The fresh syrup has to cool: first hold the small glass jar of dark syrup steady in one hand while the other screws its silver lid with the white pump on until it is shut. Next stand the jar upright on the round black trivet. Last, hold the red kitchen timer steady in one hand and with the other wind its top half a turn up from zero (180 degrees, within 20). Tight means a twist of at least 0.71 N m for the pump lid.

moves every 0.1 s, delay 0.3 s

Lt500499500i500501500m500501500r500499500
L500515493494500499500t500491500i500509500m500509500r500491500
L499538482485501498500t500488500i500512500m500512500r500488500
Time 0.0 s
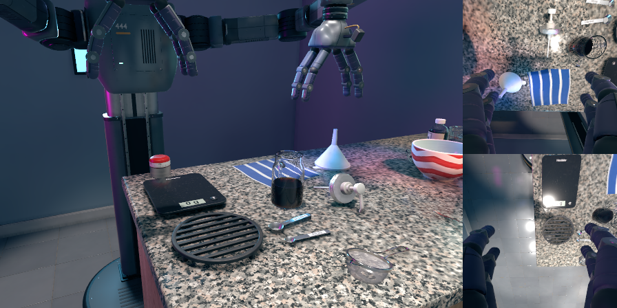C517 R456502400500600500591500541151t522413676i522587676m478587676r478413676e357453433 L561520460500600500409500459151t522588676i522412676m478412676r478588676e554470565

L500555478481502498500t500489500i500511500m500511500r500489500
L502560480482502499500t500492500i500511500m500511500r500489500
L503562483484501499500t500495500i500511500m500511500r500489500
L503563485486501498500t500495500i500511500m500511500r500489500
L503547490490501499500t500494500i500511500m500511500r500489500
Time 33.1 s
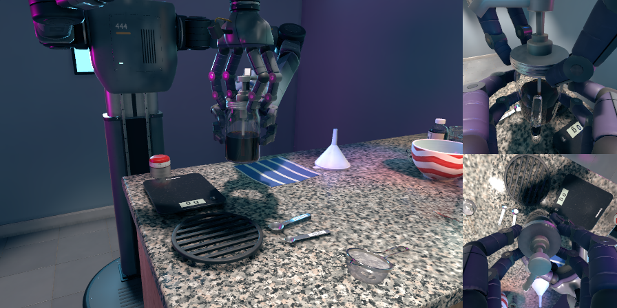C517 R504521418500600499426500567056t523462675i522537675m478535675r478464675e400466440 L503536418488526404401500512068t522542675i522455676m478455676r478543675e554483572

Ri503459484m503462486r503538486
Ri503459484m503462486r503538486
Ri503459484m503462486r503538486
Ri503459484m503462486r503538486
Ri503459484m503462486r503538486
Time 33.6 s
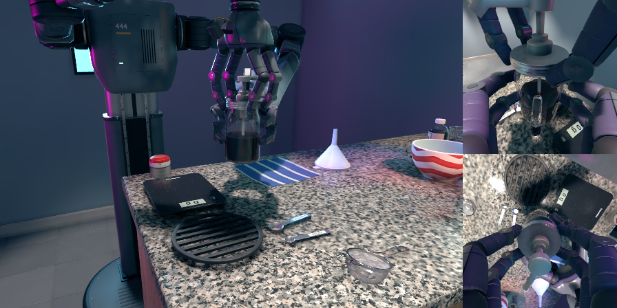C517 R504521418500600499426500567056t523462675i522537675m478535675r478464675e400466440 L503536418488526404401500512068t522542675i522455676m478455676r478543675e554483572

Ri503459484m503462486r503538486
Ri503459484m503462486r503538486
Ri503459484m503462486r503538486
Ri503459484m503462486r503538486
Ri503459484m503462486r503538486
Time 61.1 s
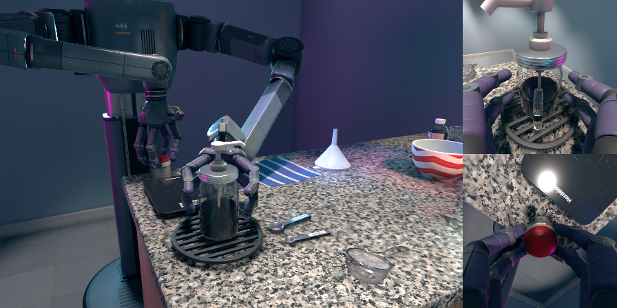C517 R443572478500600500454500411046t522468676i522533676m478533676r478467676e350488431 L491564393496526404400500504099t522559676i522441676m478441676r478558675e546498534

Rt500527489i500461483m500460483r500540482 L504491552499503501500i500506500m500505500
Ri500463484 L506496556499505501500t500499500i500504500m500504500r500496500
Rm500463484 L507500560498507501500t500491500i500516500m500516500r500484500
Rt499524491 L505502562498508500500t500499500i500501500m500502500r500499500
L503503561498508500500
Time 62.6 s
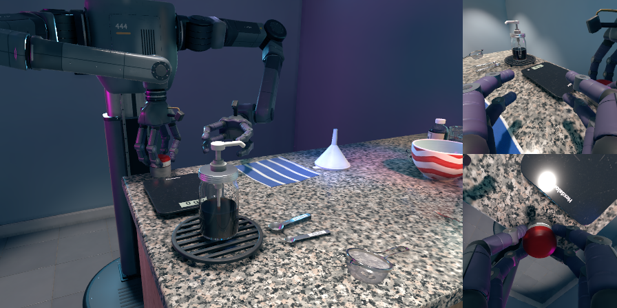C517 R443572478500600500454500411039t523471674i522529675m478530675r478470675e350488431 L490562486467518407406500534087t522553676i522447676m478447676r478553676e539474616

L488506533
L496502512
hold
L500501500
hold
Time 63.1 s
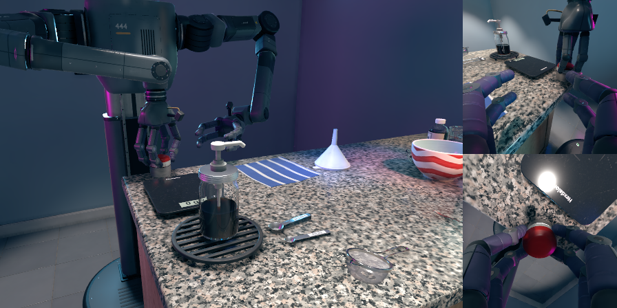C517 R443572478500600500454500411039t523471674i522529675m478530675r478470675e350488431 L483565508459516410409500542087t522553676i522447676m478447676r478553676e534466622

hold
hold
hold
hold
hold
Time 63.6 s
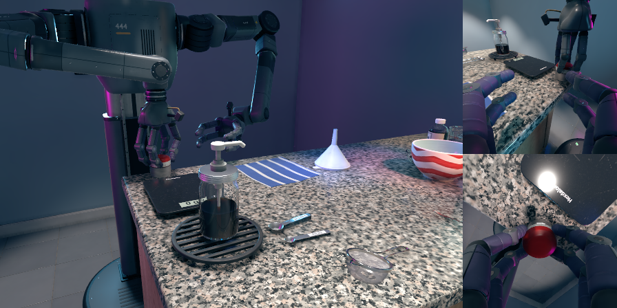C517 R443572478500600500454500411039t523471674i522529675m478530675r478470675e350488431 L483565508458516411409500542087t522553676i522447676m478447676r478553676e534466621

hold
hold
hold
hold
hold
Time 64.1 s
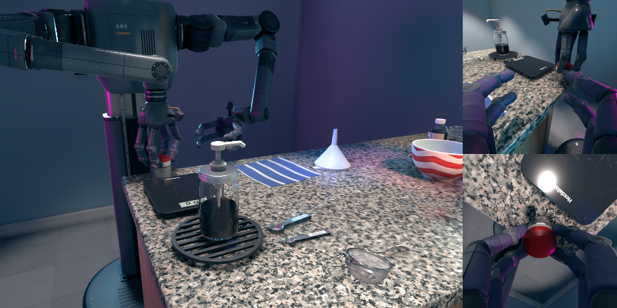C517 R443572478500600500454500411039t523471674i522529675m478530675r478470675e350488431 L483565508458516411409500542087t522553676i522447676m478447676r478553676e534466621

hold
hold
hold
hold
hold
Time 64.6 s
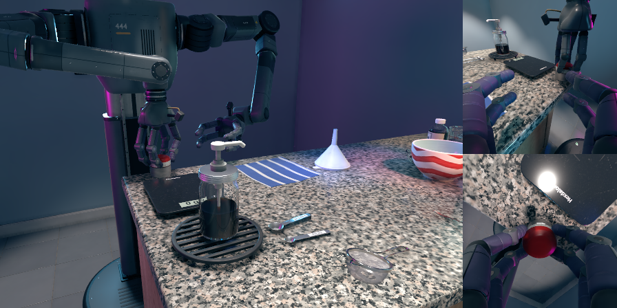C517 R443572478500600500454500411039t523471674i522529675m478530675r478470675e350488431 L483565508458516411409500542087t522553676i522447676m478447676r478553676e534466621

hold
hold
hold
hold
hold
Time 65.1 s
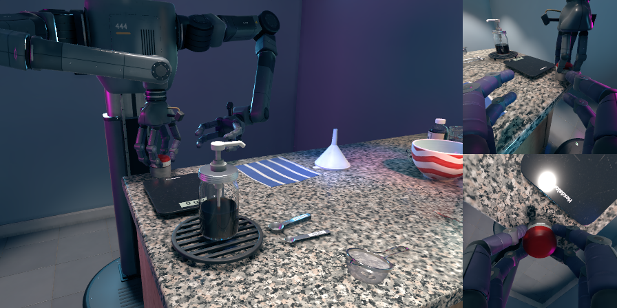C517 R443572478500600500454500411039t523471674i522529675m478530675r478470675e350488431 L483565508458516411409500542087t522553676i522447676m478447676r478553676e534466621

hold
hold
hold
hold
hold
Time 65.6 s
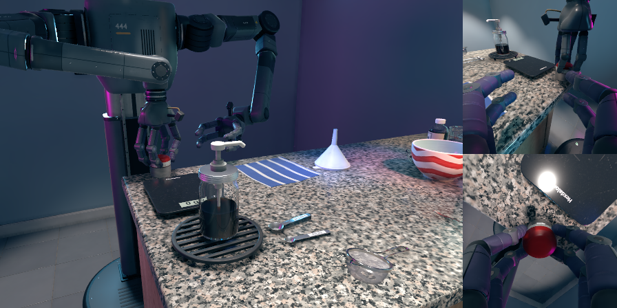C517 R443572478500600500454500411039t523471674i522529675m478530675r478470675e350488431 L483565508458516411409500542087t522553676i522447676m478447676r478553676e534466621

hold
hold
hold
hold
hold
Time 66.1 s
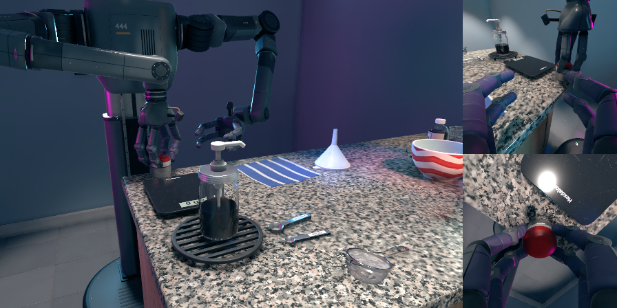C517 R443572478500600500454500411039t523471674i522529675m478530675r478470675e350488431 L483565508458516411409500542087t522553676i522447676m478447676r478553676e534466621

hold
hold
Ri501464484m501463483r501538483
hold
hold
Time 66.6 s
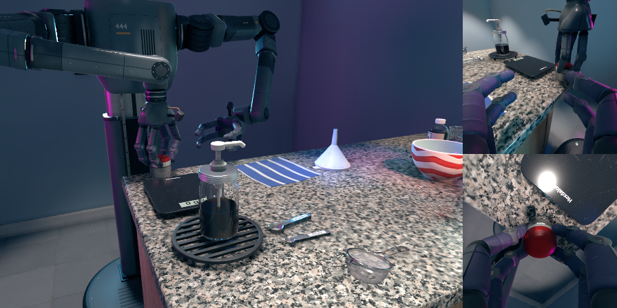C517 R443572478500600500454500411039t523471674i522529675m478530675r478470675e350488431 L483565508458516411409500542087t522553676i522447676m478447676r478553676e534466621

hold
hold
hold
hold
hold
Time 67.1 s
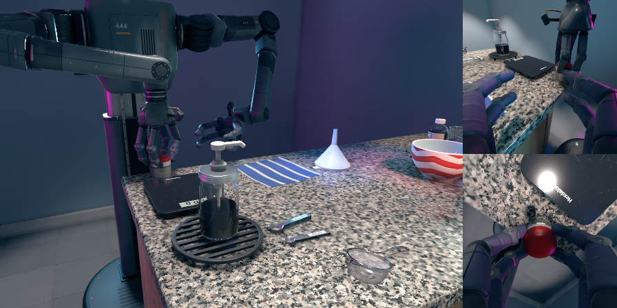C517 R443572478500600500454500411039t523471674i522529675m478529675r478470675e350488431 L483565508458516411409500542087t522553676i522447676m478447676r478553676e534466621

hold
hold
hold
hold
R502486500t499523492i501464485m501463484r501538484
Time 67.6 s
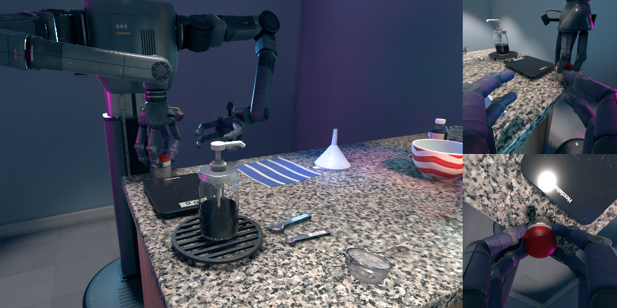C517 R443572478500600500454500411039t523471674i522529675m478529675r478470675e350488431 L483565508458516411409500542087t522553676i522447676m478447676r478553676e534466621

R506473501i501464485m501463484r501538484
R518470503i501464485m501463484r501538484
R530475505i501464485m501463484r501538484
R538480506i501464484m501463483r501538483
R541484507i501464484m501463483r501538483 L500501497t500499500i500501500m500501500r500499500
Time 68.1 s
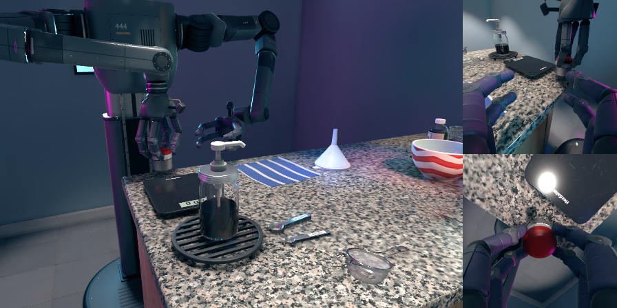C517 R445565478500600500454500411039t523471674i522529675m478529675r478470675e351486431 L483565508458516411409500542087t522553676i522447676m478447676r478553676e534466621

R541485507i501464485m501463484r501538484 L493502486t500495500i500507500m500507500r500493500
R537486506500500499500i501464485m501463484r501538484 L486503474t500499500i500501500m500501500r500499500e519517477
R523491504i501464485m501463484r501538484 L483504467r500499500e524521468
Ri501464485m501463484r501538484 L483505467500500499500t500497500i500502500m500502500r500498500
Ri501464485m501463484r501538484 L485504471t500494500i500509500m500509500r500491500
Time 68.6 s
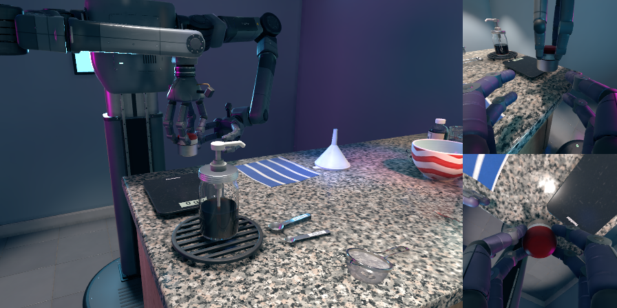C517 R466555482499600500454499411039t523471674i522529675m478529675r478470675e372483431 L481566504458516411409500542082t522551676i522450676m478450676r478550676e536468620

R498499500i501464485m501463484r501538484 L487502476t500497500i500503500m500503500r500497500
Ri501464485m501463484r501538484 L490501481t500492499i500511499m500511499r500488499
Ri501464485m501463484r501538484 L493500485t500496500i500504500m500504500r500496500
Ri501464485m501463484r501538484 L496500491t500488500i500512500m500512500r500489500
Ri501464485m501463484r501538484 Lt500489501i500511501m500511501r500489501
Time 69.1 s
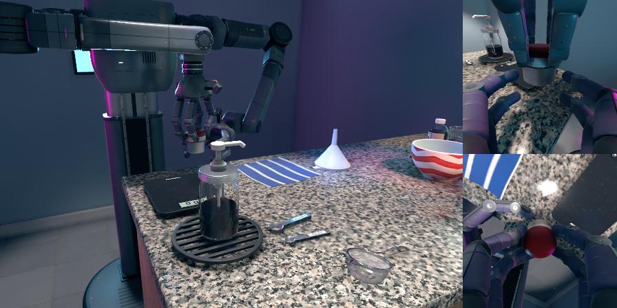C517 R470553482500600500454500411039t523471674i522529675m478529675r478470675e377482432 L472568488458516411410500543073t522547676i522454676m478455676r478545676e546479605

Ri501464485m501463484r501538484 L499499499t500489500i500499500m500511500r500489500
Ri501464485m501463484r501538484 Lt500496499i500508499m500505499r500495499
Ri501464485m501463484r501538484 L499499499t500486496i500525493m500518494r500482494
Ri501464485m501463484r501538484 Lt500476491i500542485m500531487r500469487
Ri501464485m501463484r501538484 Lt500472490i500545483m500532486r500468486
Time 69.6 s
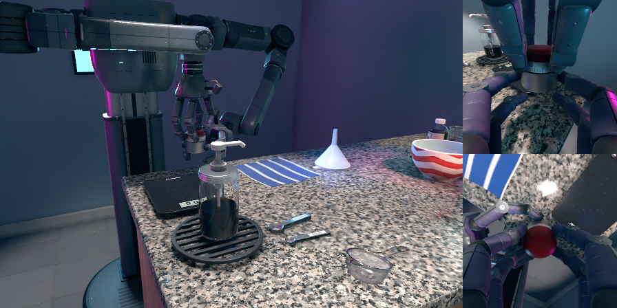C517 R470553482500600500454500411039t523471674i522529675m478529675r478470675e377482432 L471568485458516411410500543058t522536676i522459676m478469676r478531676e547482601

Ri501464485m501463484r501538484 Lt500467489i500548482m500524489r500476489
Ri501464485m501463484r501538484 Lt500467489m500514495r500487495
Ri501464485m501463484r501538484 Lm500513495
Ri502464485m502463484r502538484
Ri502464485m502463484r502538484 Lt500469489i500546483m500512494
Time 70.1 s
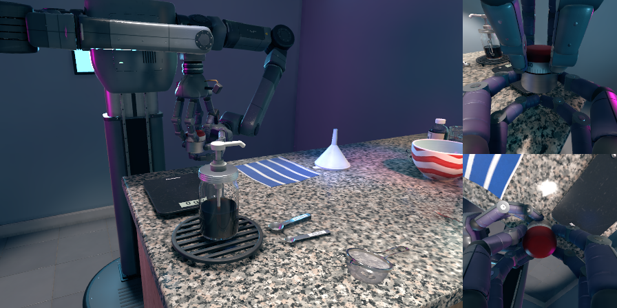C517 R470553482500600500454500411039t523471674i522529675m478529675r478470675e377482432 L471568484458516411410500543054t522535675i522462675m478493667r478507667e547482601

Ri502464485m502463484r502538484 Lt500470490i500545484m500510495r500489495
Ri502464485m502463484r502538484 Lt500471491i500543485m500509496r500490496
Ri502464485m502463484r502538484 Lr500491496
Ri502464485m502463484r502538484 Lt500472491i500542486
Ri502464485m502463484r502538484 Lm500508496r500492496
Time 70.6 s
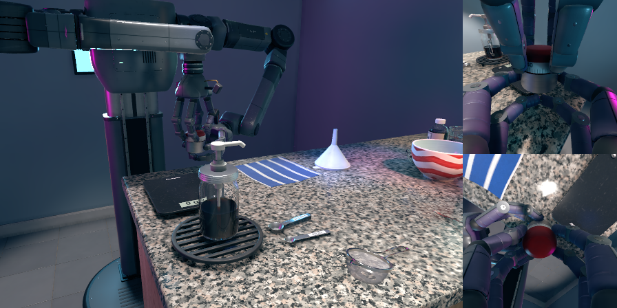C517 R470553482500600500454500411039t523471674i522529675m478529675r478470675e377482432 L471568484458516411410500543054t522535675i522462675m478493668r478507668e547482601

Ri502464485m502463484r502538484
Ri502464485m502463484r502538484 Lt500473492i500541487m500507497
Ri502464485m502463484r502538484 Li500540487r500493497
Ri502464485m502463484r502538484
Ri502464485m502463484r502538484
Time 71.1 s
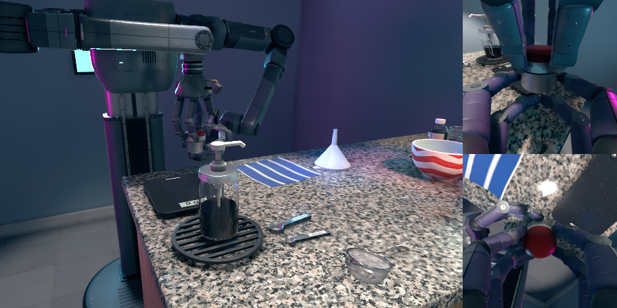C517 R470553482500600500454500411039t523471674i522529675m478529675r478470675e377482432 L471568484458516411410500543054t522535676i522462676m478493668r478508668e547482601

Ri502464485m502463484r502538484 Lt500474492m500506497
Ri502464485m502463484r502538484 Li500539488r500494497
Ri502464485m502463484r502538484
Ri502464485m502463484r502538484
Ri502464485m502463484r502538484
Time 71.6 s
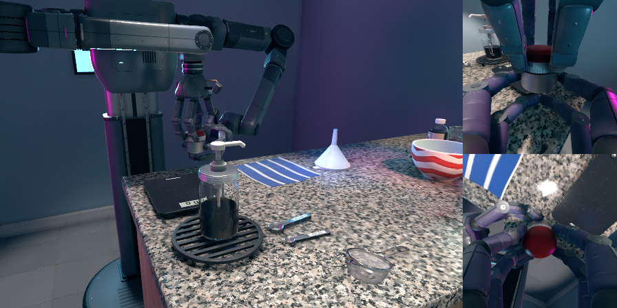C517 R470553482500600500454500411039t523471674i522529675m478529675r478470675e377482432 L471568485458516411410500543055t522535676i522462676m478493668r478508668e547482601

Ri502464485m502463484r502538484
Ri502464485m502463484r502538484
Ri502464485m502463484r502538484
Ri502464485m502463484r502538484
Ri502464485m502463484r502538484
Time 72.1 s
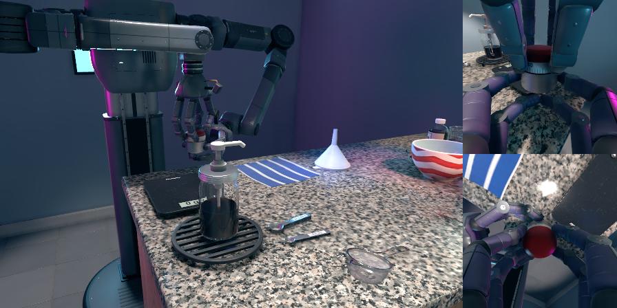C517 R470553482500600499454500411039t523471674i522529675m478529675r478470675e377482432 L471568485458516411409500543055t522535676i522462676m478493668r478508668e547482601

Ri502464485m502463484r502538484
Ri502464485m502463484r502538484
R500500500500508500500i502464485m502463484r502538484
R500500500500528500500i502464485m502463484r502538484
R500500500501544500500i502464485m502463484r502538484
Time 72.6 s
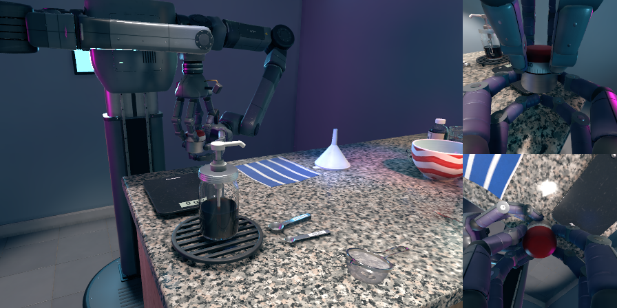C517 R470553482500600499454500411039t523471674i522529675m478529675r478470675e377482432 L471568485458516411409500543055t522535676i522462676m478493668r478508668e547482601

R500499500501549499500i502464485m502463484r502538484
R500499500500550499500i502464485m502463484r502538484
R500500501500551500500i502464484m502463483r502538483e501500500
R500500501500551500500i502464485m502463484r502538484 Lt500475493i499538488m500505498r500495498
R500499501500550500500i502464485m502463484r502538484
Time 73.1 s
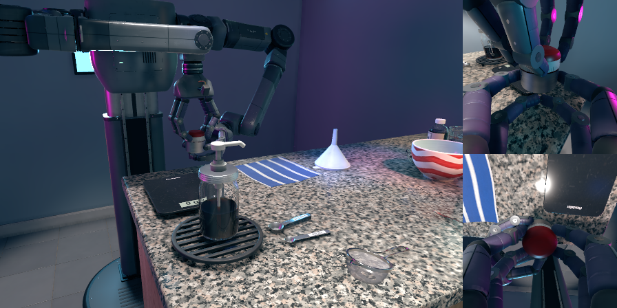C517 R470553482500600500406500466039t523471674i522529675m478529675r478470675e377484432 L471568484458516411410500543055t522535676i522461676m478493668r478508668e547482601

R500499500501550500500i502464485m502463484r502538484
R500500500501551499500i502464484m502463483r502538483 Lt500476493
R500500500500551499500i502464484m502463483r502538483 Li499537489m500504498r500496498
R500500500500550500500i502464485m502463484r502538484 Li499537489
R501499500500550500500i502464485m502463484r502538484 Lt501477493i499536489
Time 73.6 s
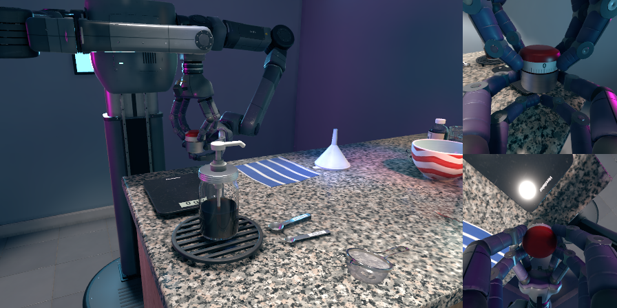C517 R470553482500600500413500548039t523471674i522529675m478529675r478470675e377485432 L471568485458516411410500543055t522535676i522461676m478493669r478508669e547482601

R501499500500551500500i502464485m502463484r502539484
R500500500500551500500i502464485m502463484r502539484
R500500500500550500500i502464485m502463484r502539483
R500500500500550499500i502464485m502463484r502539483
R500500500500539499500i502464485m502463484r502539483
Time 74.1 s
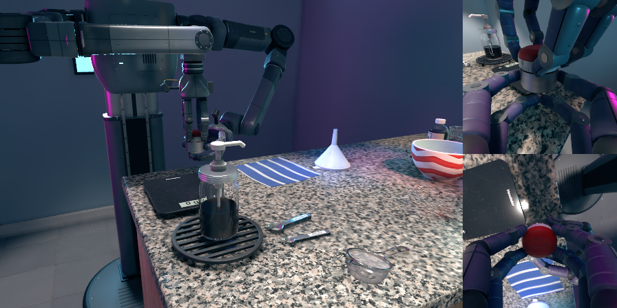C517 R470553482500600500498500600039t523471674i522529675m478529675r478470675e377488432 L471568484458516411410500543055t522535676i522461676m478493669r478508669e547482601

R500500500500519500500i502464485m502463484r502539483
R500500500500505500500i502464485m502463484r502539483
Ri502464485m502463484r502539483
Ri502464485m502463484r502539483
Ri502464485m502463484r502539483
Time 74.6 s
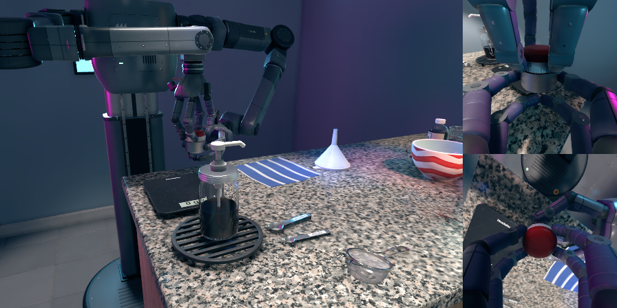C517 R470553482500600500550500586039t523471674i522529675m478529675r478470675e377490432 L471568484458516411410500543055t523535676i522461676m478493669r478508669e547482601

Ri502464485m502463484r502539483
Ri502464485m502463484r502539483
Ri502465485m502463484r502539483
Ri502465485m502463484r502539483
Ri502464485m502463484r502539483
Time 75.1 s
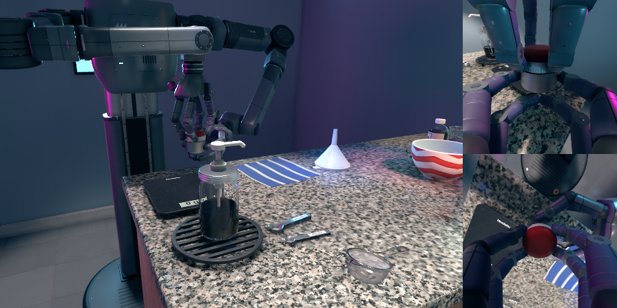C517 R470553482500600500550500586039t523471674i522529675m478529675r478470675e377490432 L471568484458516411410500543055t523535676i522461676m478493669r478508669e547482601

Ri502464485m502463484r502539483
Ri502464485m502463484r502539483
Ri502465485m502463484r502539483
Ri502465485m502463484r502539483
Ri502464485m502463484r502539483
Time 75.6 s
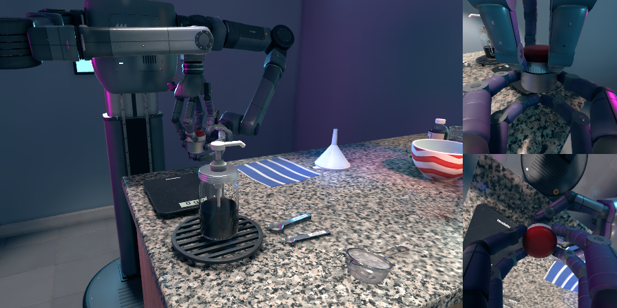C517 R470553482500600500550500586039t523471674i522529675m478529675r478470675e377490432 L471568484458516411410500543055t523535676i522461676m478493669r478508669e547482601

Ri502464485m502463484r502539483
Ri502464485m502463484r502539483
Ri502465485m502463484r502539483
Ri502465485m502463484r502539483
Ri502465485m502463484r502539483
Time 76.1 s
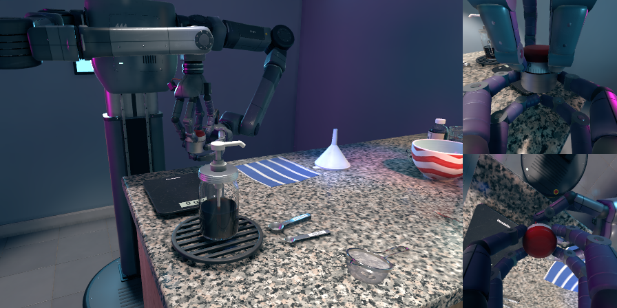C517 R470553482500600500550500586039t523471674i522529675m478529675r478470675e377490432 L471568484458516411410500543055t523535676i522461676m478493669r478508669e547482601

Ri502464485m502463484r502539483
Ri502464485m502463484r502539483
Ri502465485m502463484r502539483
Ri502465485m502463484r502539483
Ri502465485m502463484r502539483
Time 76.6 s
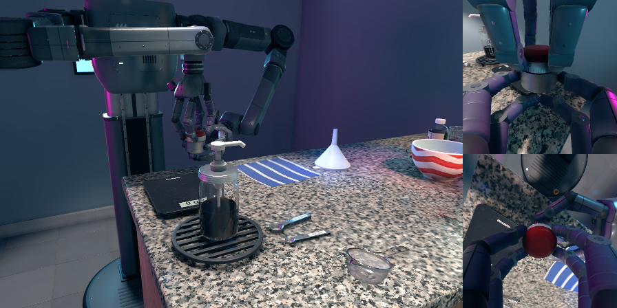C517 R470553482500600500550500586039t523471674i522529675m478529675r478470675e377490432 L471568484458516411410500543055t523535676i522461676m478493669r478508669e547482601

Ri502465485m502463484r502539483
Ri502465485m502463484r502539483
Ri502465485m502463484r502539483
Ri502465485m502463484r502539483
Ri502465485m502463484r502539483
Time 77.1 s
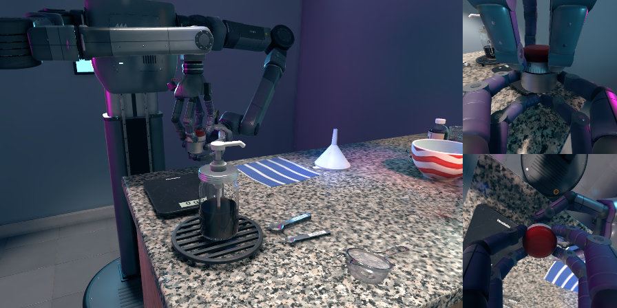C517 R470553482500600500550500586039t523471674i522529675m478529675r478470675e377490432 L471568484458516411410500543055t523535676i522461676m478493669r478508669e547482601

Ri502465485m502463484r502539483
Ri502465485m502463484r502539483
Ri502465485m502463484r502539483
Ri502465485m502463484r502539483
Ri502465485m502463484r502539483
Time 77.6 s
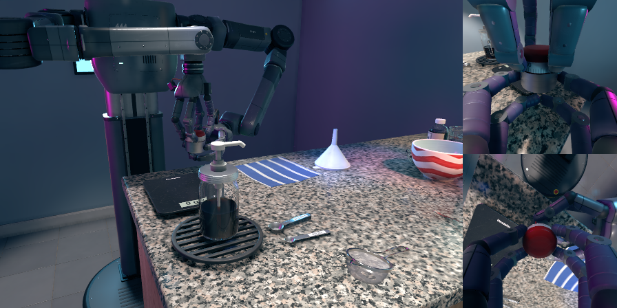C517 R470553482500600500550500586039t523471674i522529675m478529675r478470675e377490432 L471568484458516411410500543055t523535676i522461676m478493669r478508669e547482601

Ri502465485m502463484r502539483
Ri502465485m502463484r502539483
Ri502465485m502463484r502539483
Ri502465485m502463484r502539483
Ri502465485m502463484r502539483
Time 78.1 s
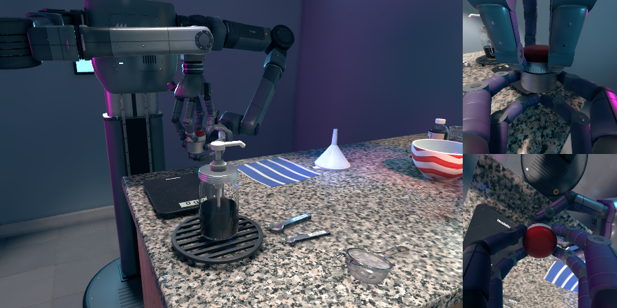C517 R470553482500600500550500586039t523471674i522529675m478529675r478470675e377490432 L471568484458516411410500543055t523535676i522461676m478493669r478508669e547482601

Ri503465485m502463484r502539483
Ri503465485m502463484r502539483
Ri503465485m503463484r502539483
Ri503465485m503463484r503539483
Ri503465485m503463484r503539483
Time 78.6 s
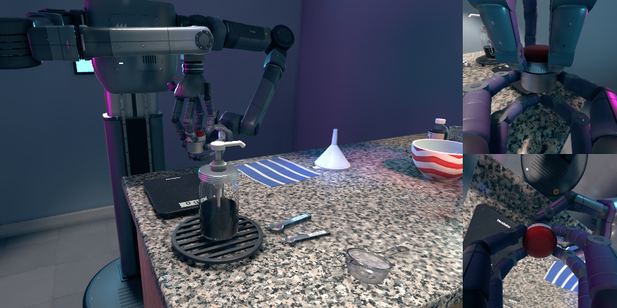C517 R470553482500600500550500586039t523471674i522529675m478529675r478470675e377490432 L471568484458516411410500543055t523535676i522461676m478493669r478508669e547482601

Ri503465485m503463484r503539483
Ri503465485m503463484r503539483
Ri503465485m503463484r503539483
Ri503465485m503463484r503539483
Ri503465485m503463484r503539483
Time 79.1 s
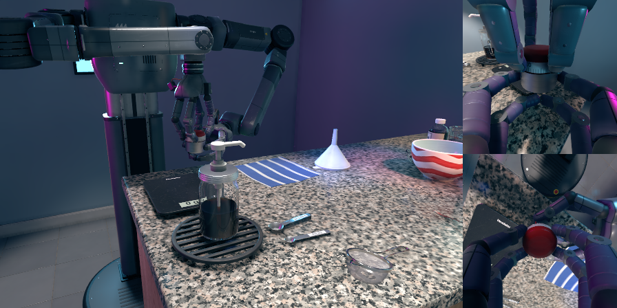C517 R470553482500600500550500586039t523471674i522529675m478529675r478470675e377490432 L471568484458516411410500543055t523535676i522461676m478493669r478508669e547482601

Ri503465485m503463484r503539483
Ri503465485m503463484r503539483
Ri503465485m503463484r503539483
Ri503465485m503463484r503539483
Ri503465485m503463484r503539483
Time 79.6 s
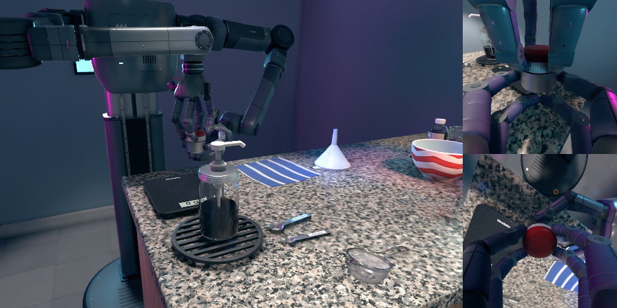C517 R470553482500600500550500586039t523471674i522529675m478529675r478470675e377490432 L471568484458516411410500543055t523535676i522461676m478493669r478508669e547482601

Ri503465485m503463484r503539483
Ri503465485m503463484r503539483
Ri503465485m503463484r503539483
Ri503465485m503463484r503539483
Ri503465485m503463484r503539483
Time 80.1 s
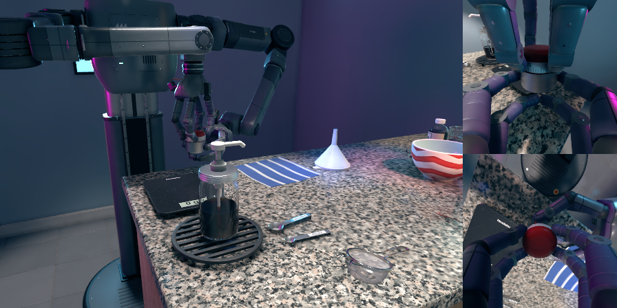C517 R470553482500600500550500586039t523471674i522529675m478529675r478470675e377490432 L471568484458516411410500543055t523535676i522461676m478493669r478508669e547482601

Ri503465485m503463484r503539483
Ri503465485m503463484r503539483
Ri503465485m503463484r503539483
Ri503465485m503463484r503539483
Ri503465485m503463484r503539483
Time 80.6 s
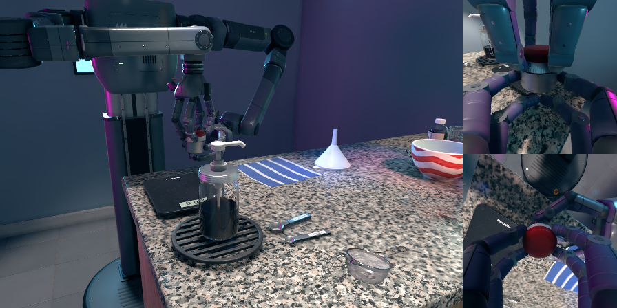C517 R470553482500600500550500586039t523471674i522529675m478529675r478470675e377490432 L471568484458516411410500543055t523535676i522461676m478493669r478508669e547482601

Ri503465485m503463484r503539483
Ri503465485m503463484r503539483
Ri503465485m503463484r503539483
Ri503465485m503463484r503539483 Li501537488
Ri503465485m503463484r503539483
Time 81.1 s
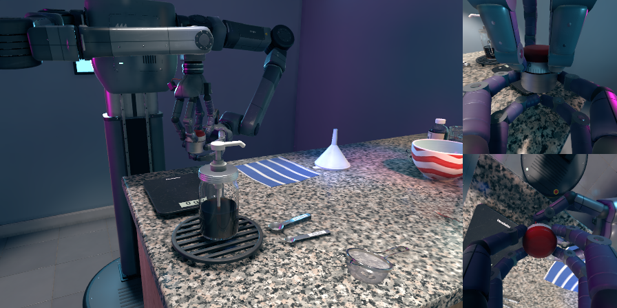C517 R470553482500600500550500586039t523471674i522529675m478529675r478470675e377490432 L471568484458516411410500543055t523535676i522461676m478493669r478508669e547482601

Ri503465485m503463484r503539483
Ri503465485m503463484r503539483
Ri503465485m503463484r503539483
Ri503465485m503463484r503539483 Lt499477493i501537488
Ri503465485m503463484r503539483 Li501537488
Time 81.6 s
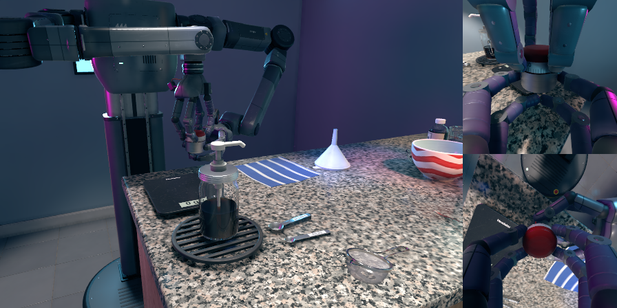C517 R470553482500600500550500586039t523471674i522529675m478529675r478470675e377490432 L471568484458516411410500543055t523535676i522461676m478493669r478508669e547482601

Ri503465485m503463484r503539483 Li501537488
Ri503465485m503463484r503539483 Li501537488
Ri503465485m503463484r503539483
Ri503465485m503463484r503539483
Ri503465485m503463484r503539483
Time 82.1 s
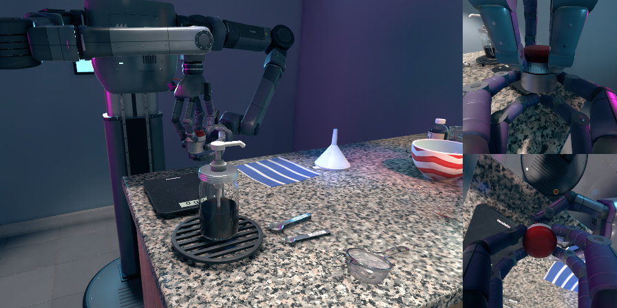C517 R470553482500600500550500586039t523471674i522529675m478529675r478470675e377490432 L471568484458516411410500543055t521535676i522461676m478493669r478508669e547482601

Ri503465485m503463484r503539483
Ri503465485m503463484r503539483
Ri503465485m503463484r503539483
Ri503465485m503463484r503539483
Ri503465485m503463484r503539483
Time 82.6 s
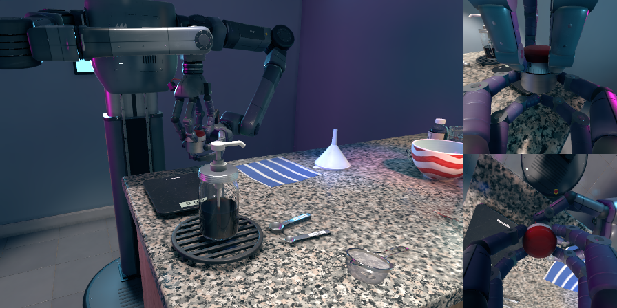C517 R470553482500600500550500586039t523471674i522529675m478529675r478470675e377490432 L471568484458516411410500543055t521535676i522461676m478493669r478508669e547482601

Ri503465485m503463484r503539483
Ri503465485m503463484r503539483
Ri503465485m503463484r503539483
Ri503465485m503463484r503539483
Ri503465485m503463484r503539483
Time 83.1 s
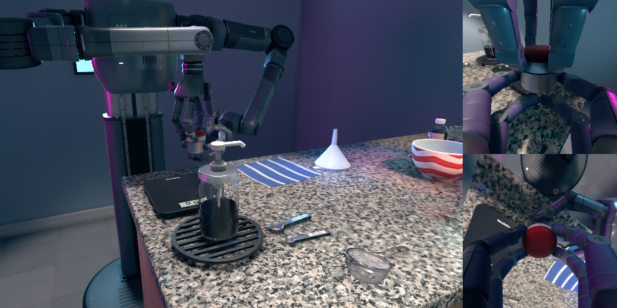C517 R470553482500600500550500586039t523471674i522529675m478529675r478470675e377490432 L471568484458516411410500543055t521535676i522461676m478493669r478508669e547482601

Ri503465485m503463484r503539483
Ri503465485m503463484r503539483
Ri503465485m503463484r503539483
Ri503465485m503463484r503539483
Ri503465485m503463484r503539483
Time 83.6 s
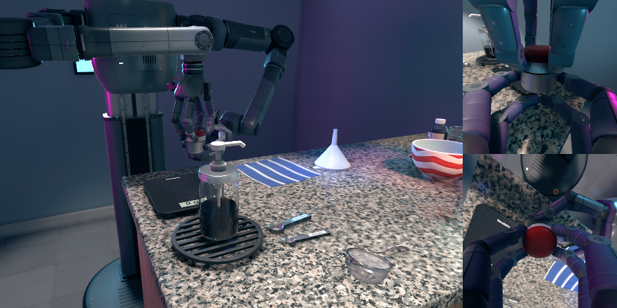C517 R470553482500600500550500586039t523471674i522529675m478529675r478470675e377490432 L471568484458516411410500543055t521535676i522461676m478493669r478508669e547482601

Ri503465485m503463484r503539483
Ri503465485m503463484r503539483
Ri503465485m503463484r503539483
Ri503465485m503463484r503539483
Ri503465485m503463484r503539483
